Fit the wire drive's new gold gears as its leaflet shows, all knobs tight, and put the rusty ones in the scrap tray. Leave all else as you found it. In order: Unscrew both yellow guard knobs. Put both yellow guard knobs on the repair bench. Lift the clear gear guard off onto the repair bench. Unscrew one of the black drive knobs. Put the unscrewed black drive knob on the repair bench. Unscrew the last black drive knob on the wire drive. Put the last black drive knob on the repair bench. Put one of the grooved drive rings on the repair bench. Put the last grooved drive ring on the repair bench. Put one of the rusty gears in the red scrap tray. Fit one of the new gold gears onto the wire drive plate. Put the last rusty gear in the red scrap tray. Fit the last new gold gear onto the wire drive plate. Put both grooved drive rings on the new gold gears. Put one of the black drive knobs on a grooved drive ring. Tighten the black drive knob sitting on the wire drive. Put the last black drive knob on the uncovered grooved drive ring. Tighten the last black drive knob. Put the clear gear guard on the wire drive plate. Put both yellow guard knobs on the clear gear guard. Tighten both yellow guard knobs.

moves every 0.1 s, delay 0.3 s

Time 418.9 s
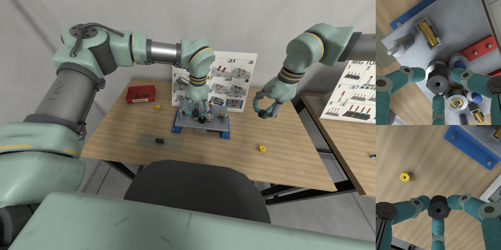C553 R572592333500600500514500599026t500479646i518511646m481510646e614517278 L506604348500600500497500600041t500528646i525486646m475486647e437535333

L499499499500422500500
L499499498500422500500
L499499499500426500500
L499499499500446500500
L499499499500468500500
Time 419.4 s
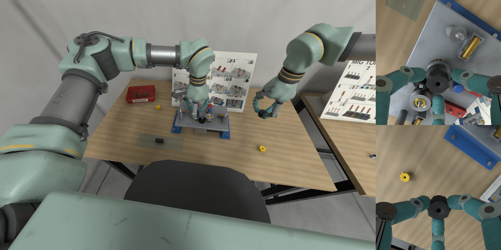C553 R572592333500600500514500599026t500479646i518511646m481510646e614517278 L506604347500600500412500547041t500528646i525486646m475486647e436540334

hold
hold
hold
L499498499
L499499499t500496500i496502500m504502500
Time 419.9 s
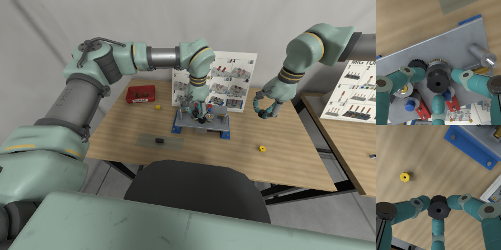C553 R572592333500600500514500599026t500479646i518511646m481510646e614517278 L506604347500600500400500501041t500528646i525486646m475486647e436542334

hold
L499500499i496502500m504502500
Lt500496500i496502500m504502500
Li496502500m504502500
Rt499510496i490494495m514492493 Lt500496500
L499499499500513500500t500497499i495503498m505503498
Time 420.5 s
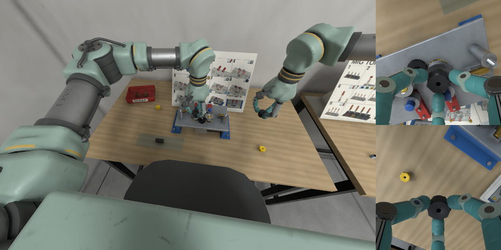C553 R572592333500600500514500599026t500479646i518511646m481510646e614517278 L506604347500600500400500501032t500524646i521488646m479488647e436542334

L499499499500535500500t500488495i485509492m515509492
L499499499500557500500t500481490i476514484m524514484
L499499499500570500500t500484492i479513487m521511487
L499499499500576500500t500486494i482512490m519509490
L499498499500577499500t500483491i478515486m523511486
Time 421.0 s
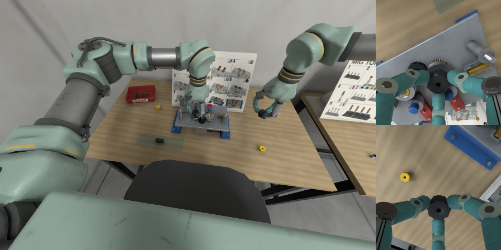C553 R572592333500600500514500599026t500479646i519510646m482511646e614517278 L506604347500600500404500528025t500521646i518489646m482491646e437541334

L499498499500578499500t500480489i475518482m527513482
L498498499500578499500t500477487i472519479m530515479
L498498499500578500500
L499498499501578500500i472520479m529515480
L499498499501577500500t500478488
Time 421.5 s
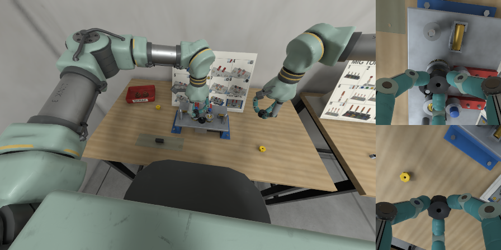C553 R572592333500600500514500599026t500479646i519510646m482511646e614517278 L506605347500600500474501597024t500520645i517489645m483491645e437536333

L499498499500577500500
L499498499500577500500
L499498500500578500500
L499498500500578499500
L499498500500578499500
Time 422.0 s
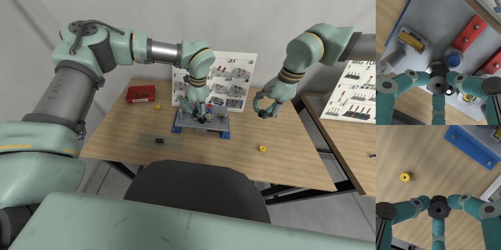C553 R572592333500600500514500599026t500479646i519510646m482511646e614517278 L506605347500600500571500571024t500520645i517489645m483491645e438531333

L499498500500578500500
L499498500500578500500i473521479m530514480
L499498500500578500500
L499498500500578500500
Rt499510496i488495495 L499498500500578499500
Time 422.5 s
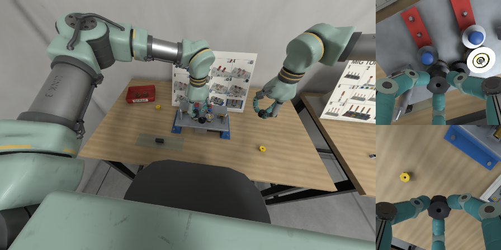C553 R573592333500600500514500599026t500479646i519510646m482511646e614517278 L506605347500600500597500474024t500520645i517489645m483491645e439528332

L499498500500578499500
L500498500500577499500
L500498499500577500500
L500498499500577500500
L500498499500578500500
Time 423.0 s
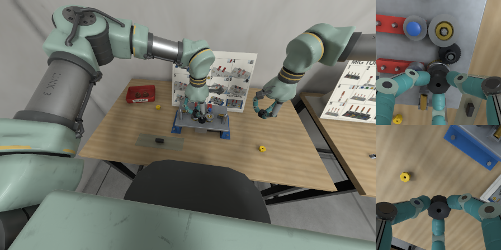C553 R573592333500600500514500599026t500480646i519511646m482511646e614517278 L506605347500600500515500401024t500521645i517489645m483491645e440526331

L500498499500566500500
L500498499500543500500i473521479
L500498499500521500500
hold
hold
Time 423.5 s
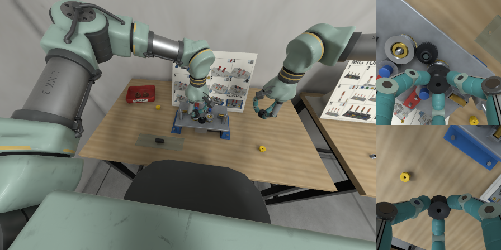C553 R572592333500600500514500599026t500480646i519511646m482511646e614517278 L506605347500600500437500422024t500521645i518489645m483491645e440524331

hold
L499498498t500482492i478516486m523510487
L499498498500496500500t500494497i492506496m508504496
L499497498500478500500t500501500i501500500m499500500
L499497498500457500500t500502500i502499500m498499500
L499497498500439500500t500503500i502498500m498499500
